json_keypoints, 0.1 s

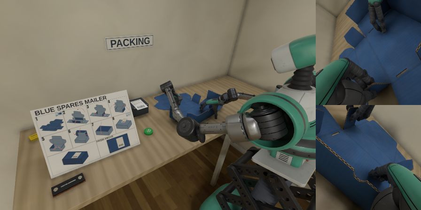R 466 -74 813, 6 1 -100, 98 18 6, 96, tips 15 -14 122, 21 105 125, 4 106 125, -12 107 121, -28 104 102. L 617 104 848, 15 1 -99, -6 100 0, 0, tips 16 -40 125, 25 -52 126, 5 -53 125, -12 -51 122, -28 -50 110. Base. Camera -75 791 1456, 67 -52 -52, -60 -80 3
{"right": {"points": [458.5, -75.9, 933.0, 409.1, -85.0, 809.5, 522.9, -63.9, 816.9], "thumb": [15.0, -13.9, 122.1], "index": [21.1, 104.6, 124.6], "middle": [4.0, 105.9, 125.4], "ring": [-12.3, 107.0, 121.4], "little": [-27.7, 104.0, 102.4]}, "left": {"points": [598.5, 103.3, 966.6, 616.4, 114.3, 848.0, 617.6, 94.3, 848.0], "thumb": [16.4, -39.7, 124.9], "index": [25.3, -52.2, 125.8], "middle": [4.7, -52.8, 124.6], "ring": [-12.3, -51.4, 122.1], "little": [-27.9, -50.3, 109.6]}, "base": [0.0, 0.0, 0.000]}

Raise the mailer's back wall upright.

{"right": {"points": [462.4, -76.9, 912.6, 412.0, -86.2, 791.2, 519.3, -66.0, 794.2], "thumb": [14.0, -7.5, 123.3], "index": [21.1, 105.8, 124.4], "middle": [5.0, 103.9, 127.4], "ring": [-12.3, 107.1, 121.4], "little": [-27.7, 104.3, 102.5]}, "left": {"points": [579.3, 101.2, 966.4, 607.7, 113.5, 850.0, 608.9, 93.2, 849.9], "thumb": [17.0, -66.9, 112.9], "index": [19.6, -39.3, 119.9], "middle": [4.8, -49.4, 123.1], "ring": [-11.5, -45.8, 119.6], "little": [-27.8, -50.3, 109.6]}, "base": [-0.1, 0.1, 0.000]}
